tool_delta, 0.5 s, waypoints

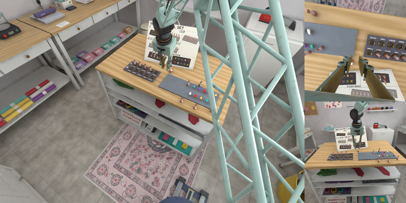R 96 667 818, 12 97 23, -86 -1 51, 30. Camera 777, 0 80 60, 100 0 0

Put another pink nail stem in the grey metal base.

R499311513501501500500
